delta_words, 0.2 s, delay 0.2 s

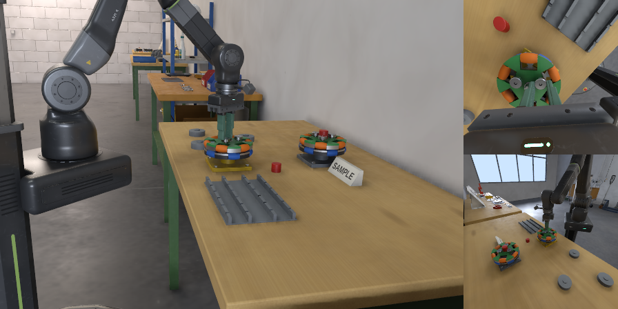R -9 284 1222, 0 100 0, -63 0 -78, 23. Base. Camera 388, 1 27 96, 100 -3 0

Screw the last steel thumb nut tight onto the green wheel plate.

R right 1 near 1 cw 52 close 6 B500500500
